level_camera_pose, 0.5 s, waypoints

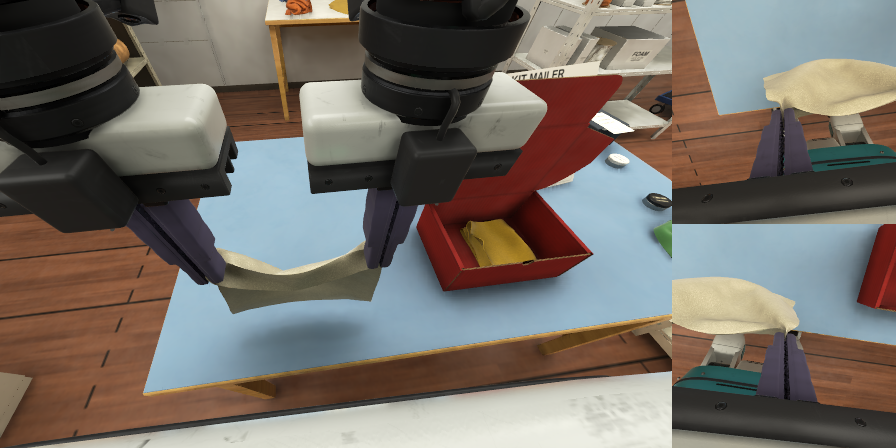R 45 225 138, 0 100 0, 99 0 14, 2. L -131 225 120, 0 100 0, 99 0 13, 3. Base. Head -6 52. Camera 487, 0 78 62, 100 0 0
R511556285500600500599500514002 L467556280500600500599500513003 B500500500 E500500

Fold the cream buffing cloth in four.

R512559285500600500599500514000 L467559280500600500599500513006
